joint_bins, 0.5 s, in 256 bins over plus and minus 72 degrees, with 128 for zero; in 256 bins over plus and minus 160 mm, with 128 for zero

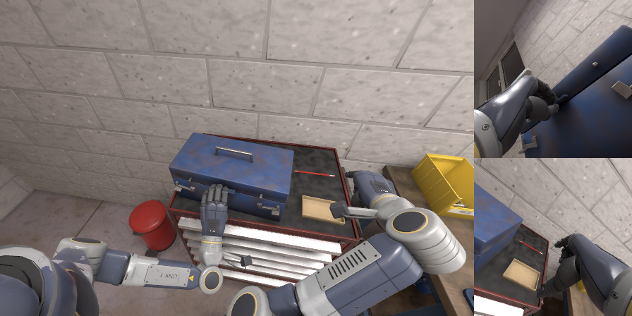R joints -64 43 83 134 -12 -83 -42, 453 -222 229, 36 -1 -93, 93 -6 36, 71, tips 15 -12 123, 15 104 124, 6 44 74, -10 40 66, -21 39 59. L joints 54 39 -139 89 -87 -96 118, 465 122 131, 97 10 -21, -21 2 -98, 3, tips 15 -43 123, 20 -60 124, 4 -62 124, -12 -66 121, -28 -61 109. Torso joints 762. Camera 112 16 665, 69 12 -71, 17 -98 0

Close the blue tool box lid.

128 128 128 128 128 128 128 187 128 128 128 128 128 128 128 128 128 128 128 128 128 128 128 128 127 128 126 128 128 129 6 126 140 133 127 123 129 128 128 128 128 128 128 128 127 128 128
